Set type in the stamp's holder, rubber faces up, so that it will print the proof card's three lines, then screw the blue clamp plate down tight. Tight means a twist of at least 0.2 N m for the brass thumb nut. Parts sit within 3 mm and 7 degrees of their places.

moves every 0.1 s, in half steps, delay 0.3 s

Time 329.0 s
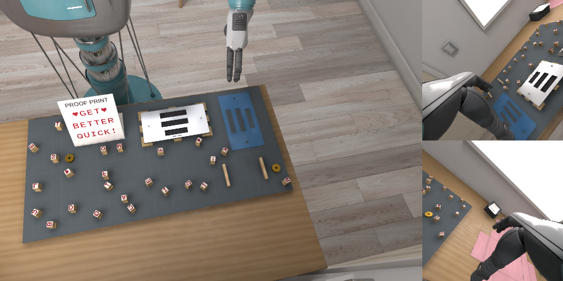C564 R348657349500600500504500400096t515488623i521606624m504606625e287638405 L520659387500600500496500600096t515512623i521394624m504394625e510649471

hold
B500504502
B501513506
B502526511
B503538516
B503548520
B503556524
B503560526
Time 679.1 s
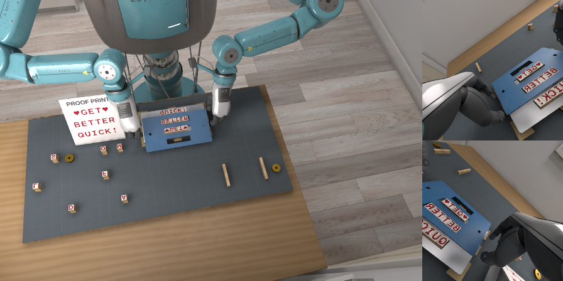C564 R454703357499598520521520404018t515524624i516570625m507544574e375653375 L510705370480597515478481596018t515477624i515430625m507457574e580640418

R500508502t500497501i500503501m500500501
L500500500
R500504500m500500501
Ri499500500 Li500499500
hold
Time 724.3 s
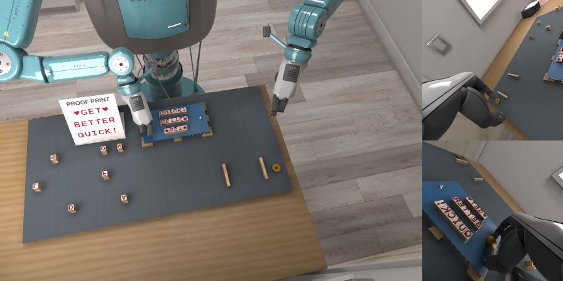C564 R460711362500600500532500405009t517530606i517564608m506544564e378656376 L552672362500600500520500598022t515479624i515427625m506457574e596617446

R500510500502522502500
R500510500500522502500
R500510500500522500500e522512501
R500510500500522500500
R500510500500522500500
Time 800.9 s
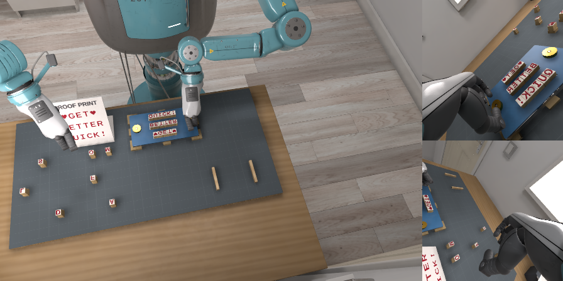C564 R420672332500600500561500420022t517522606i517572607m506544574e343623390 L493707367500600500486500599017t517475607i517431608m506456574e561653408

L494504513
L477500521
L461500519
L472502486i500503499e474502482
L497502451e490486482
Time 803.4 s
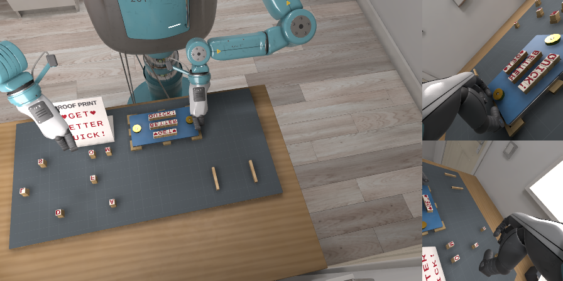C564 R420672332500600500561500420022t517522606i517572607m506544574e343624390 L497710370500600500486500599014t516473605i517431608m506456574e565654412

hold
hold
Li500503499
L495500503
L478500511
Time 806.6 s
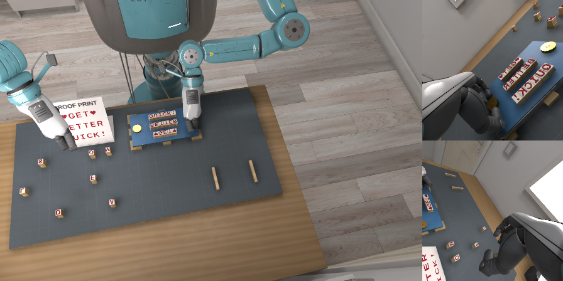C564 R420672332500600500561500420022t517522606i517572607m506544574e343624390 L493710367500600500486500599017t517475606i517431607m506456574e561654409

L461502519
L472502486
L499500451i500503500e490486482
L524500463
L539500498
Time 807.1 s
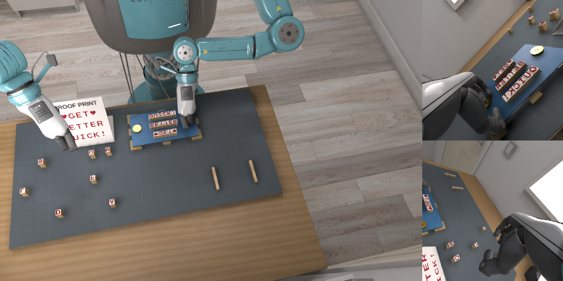C564 R420672332500600500561500420022t517522606i517572607m506544574e343624390 L488711370500600500486500599017t517475606i517430607m506456574e558657409

L550500505
L557502496i500499500
L546504519t494500500
L527506548t488499499e523502522
L491502531t490497498
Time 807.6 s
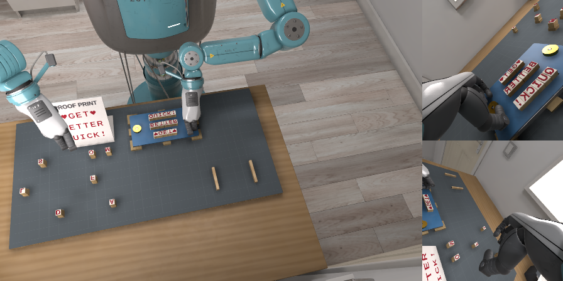C564 R419672332500600500560500420022t517522606i517572607m506544574e343624390 L494710365499600500487500599017t527476607i517432608m506456574e561654409

L464500499t495499499
L469500479t499499500
L486502484
L499500490i500501500
hold
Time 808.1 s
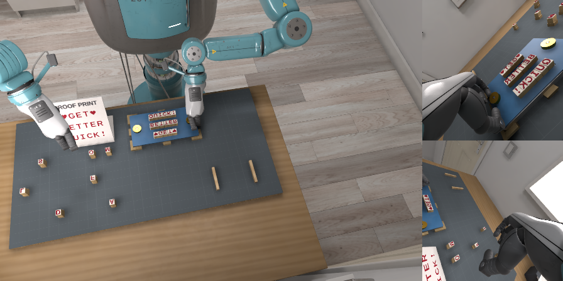C564 R420672332500600500561500420022t517522606i517572607m506544574e343624390 L494710369500600500486500599017t516475606i517430608m506456574e563655411

L500500498
hold
hold
Lt501496500i501505500
hold
Lt501496500i501505500
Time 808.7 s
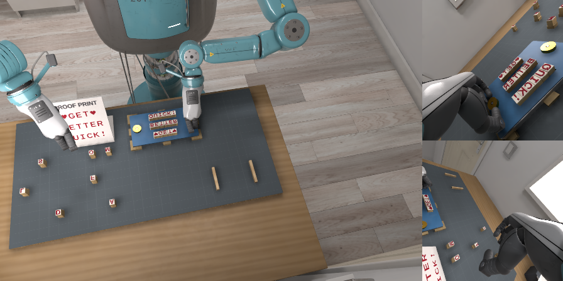C564 R420672332500600500561500420022t517522606i517572607m506544574e343624390 L493711367500600500486500599016t517475606i517431608m506456574e561655409

Lt500502500i500505500
Lt500500499i500502499
Lt500495498i501506497m500500497
Lt501488496i502509495
Lt501487495i502510494m500500497
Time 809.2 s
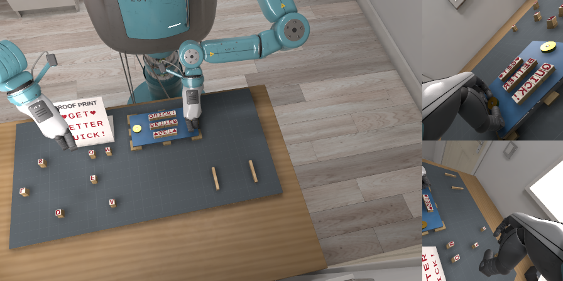C564 R420672332500600500561500420022t517522606i517572607m506544574e343624390 L494710367500600500486500599012t517474607i518437608m506456574e561655410

Lt501487495i502513494m500500497
Lm500500497
Lm500500497
Lm500500497
hold
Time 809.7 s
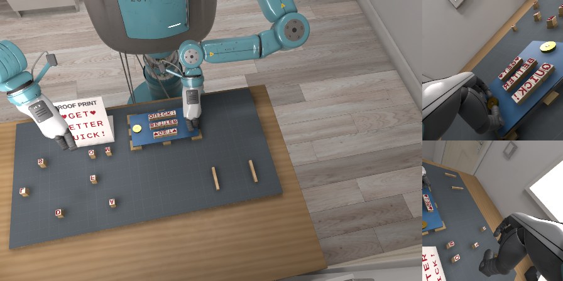C564 R420672332500600500561500420022t517522606i517572607m506544574e343624390 L493710367500600500486500599010t517472607i518437608m506456570e561655410

L500502498500502500500t502485493i503515492m500500497
L500508498500510500500t502483491i504517490m500500497
L500512498500518500500t502482491m500500497
L500514498500522500500m500499498
L498514498500522500500
L498512498500522500500e514486502
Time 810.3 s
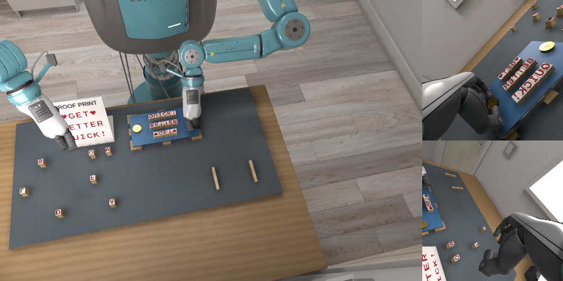C564 R420672332500600500561500420022t517522606i517572607m506544574e343624390 L493710367500600500489500599010t518472607i518437608m506456565e562654410

L498512498500524500500e514486500
L498512498500524500500e514488502
L496512497500524500500
L496512497500520500500
L496512497500514500500
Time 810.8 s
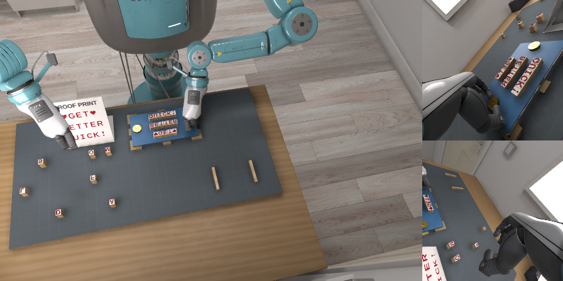C564 R420672332500600500561500420022t517522606i517572607m506544574e343624390 L494710367500600500508500600011t520472606i518437608m506455563e566651411

L496512499502510500500
L496512499502510500500
L496512499500510498500
L496512499500510498500
L496512499500516500500
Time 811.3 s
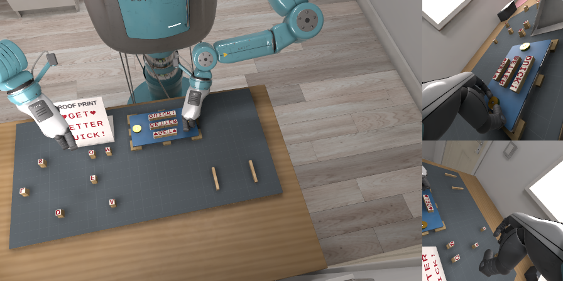C564 R420672332500600500561500420022t517522606i517572607m506544574e343624390 L494711367500600500521500598011t521472606i518437608m506455563e569648411

L496512497500520500500
L498512498500518500500
L498512500500512500500
L498512500500510500500
L498512500500510500500
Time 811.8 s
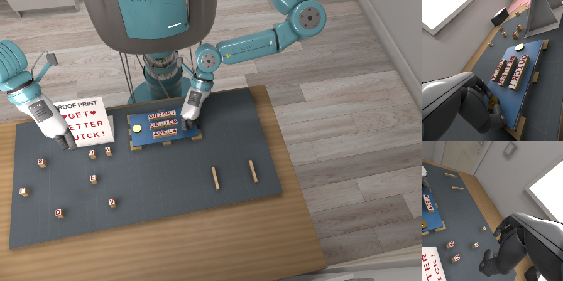C564 R420672332500600500561500420022t517522606i517572607m506544574e343624390 L494711367500600500531500595011t522472606i518437608m506455563e570646411

L498512500500510500500
L498512498500510500500
L498512498500514500500
L498512498500518500500
L498512500500514500500
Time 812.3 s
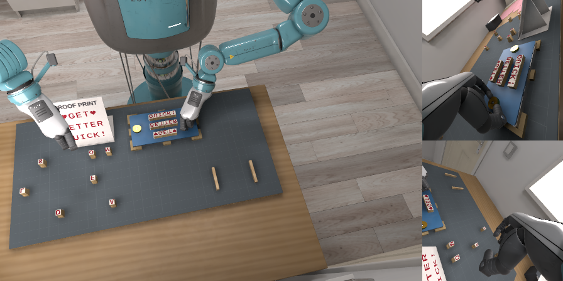C564 R420672332500600500561500420022t517522606i517572607m506544574e343624390 L494711367500600500539500592011t522472606i518437608m506455563e571645412

hold
hold
L498508500500500498500t498486494i503514493
L498504500500498498500t499495498i501505498
Lt500501500i500499500
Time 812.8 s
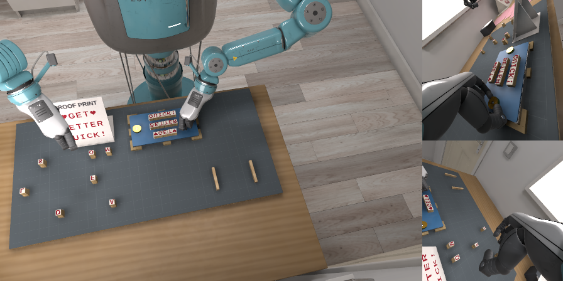C564 R420672332500600500561500420022t517522606i517572607m506544574e343624390 L494711367500600500548500588011t522472606i518437608m506455563e572643412

L498502500500498500500t500502500
L498502500500490502500t500503500i500498500
L498502500500478500500t499503500i499497500e490510497
L500502502500460500500t499504500i499496500
L500502502500446500500t500502500i499496500
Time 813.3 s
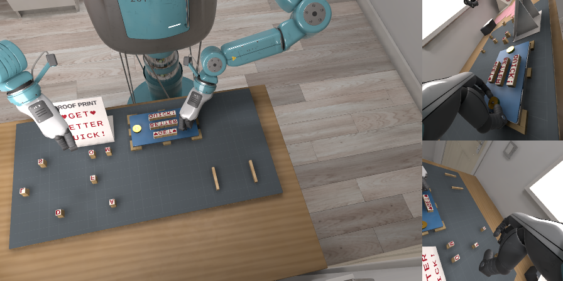C564 R420672332500600500561500420022t517522606i517572607m506544574e343624390 L494711367501600500546500589012t523473606i518436608m506455563e572643411

L500502502500438500500t501500500i499497501
L500502500500436498500t500499500i499497501e455538487
L500502502500436498500t500499500
L500502502500438498500
L502502502500452500500
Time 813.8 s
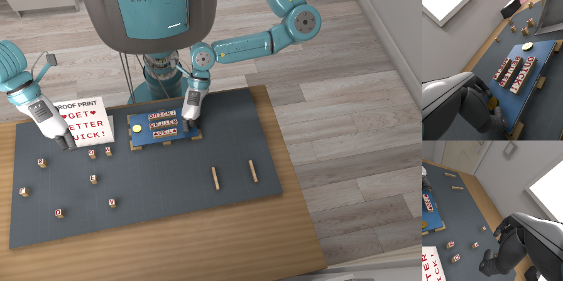C564 R420672332500600500561500420022t517522606i517572607m506544574e343624390 L493711367500600500510500600018t522477606i517432607m506455563e566651411

L502502500500468500500
L500502500500484498500i500500501
Le493498493
hold
Li500500501
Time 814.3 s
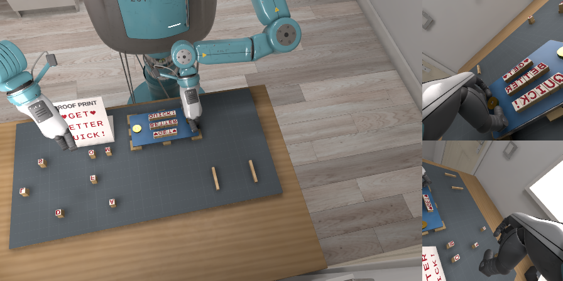C564 R420672332500600500561500420022t517522606i517572607m506544574e343624390 L493711367499600500463500593018t522476606i517431608m506455563e556659409

Li500500501
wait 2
Lt495494500i500506500m500501511
hold
Li501506500
Lt498502500i500501500
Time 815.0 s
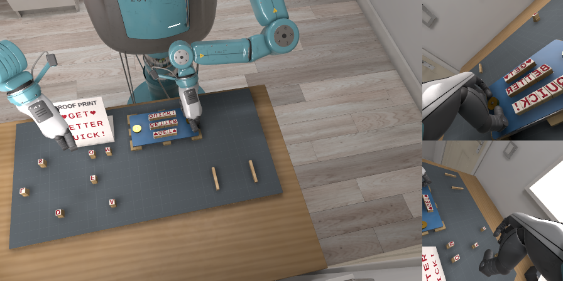C564 R420672332500600500561500420022t517522606i517572607m506544574e343624390 L494710367500600500461500592018t522476606i517431608m506455563e555658408

Lt499497498i501505497m500500499
Lt500492496i502509495m500500497
Lt501488495i502512494
Lm500500497
Li502512495m500500497
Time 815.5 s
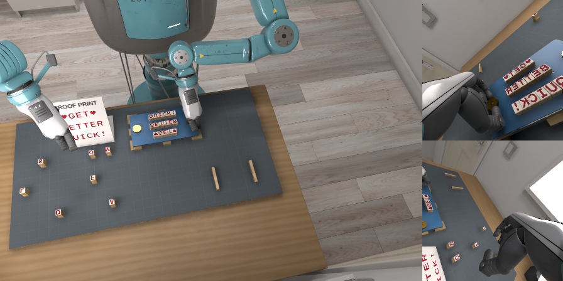C564 R420672332500600500561500420022t517522606i517572607m506544574e343624390 L493711367500600500461500592011t518473606i518436607m506457573e555658408

Lt501488495i502513494m500500497
Lt501487495m500500497
Lm500500497
Lt501487494m500500497
Lt502485493i503515492m500500497
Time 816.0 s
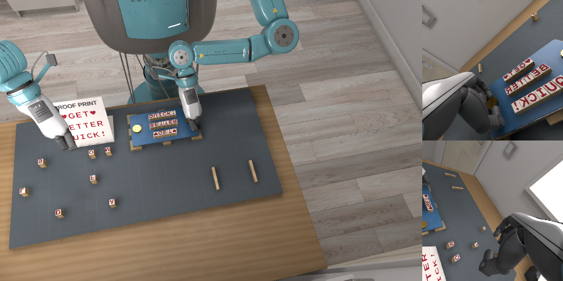C564 R420672332500600500561500420022t517522606i517572607m506544574e343624390 L493711367500600500461500592011t518472607i518436608m507456568e555658408

L502508500500508500500t502483492i504517491
L500512500500518500500m500499498
L498512498500522500500i501518491
L500510498500522500500t501482492m500499499
L502510498500524500500
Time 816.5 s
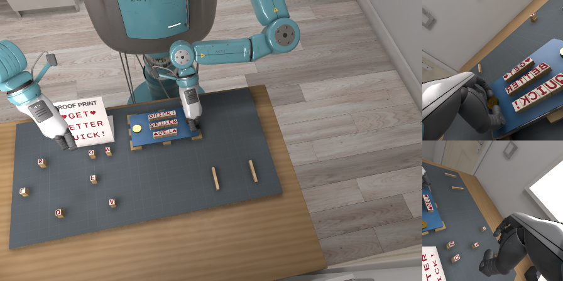C564 R420672332500600500561500420022t517522606i517572607m506544574e343624390 L494711367500600500465500594010t520472606i524438608m507456564e555658408

L504510499500522500500
L504512499500518500500t502483491i495516490
L503512496502512498500
L506512499502508498500
L514510502502506498500i502515492
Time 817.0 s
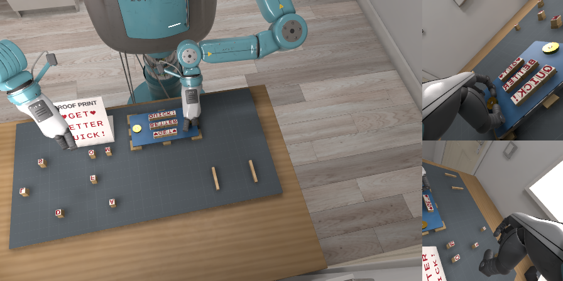C564 R420672332500600500561500420022t517522606i517572607m506544574e343624390 L493711367500600500483500599008t520470607i526439608m507455563e560656409

L514510504500506498500
L514510504502506498500
L514510504502512498500e516488502
L514510502502516498500e518484503
L514510502502520498500
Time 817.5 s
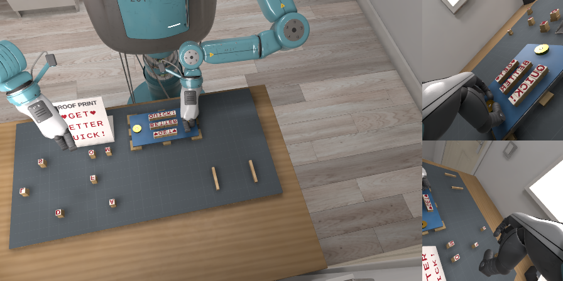C564 R420672332500600500561500420022t517522606i517572607m506544574e343624390 L492711367499600499492501600006t522468606i518439607m507455563e561655409

L514510504502520498500
L512510504502522498500t497484492i503517492
L512510502502522498500
L512510504502522498500
L512510504502520498500
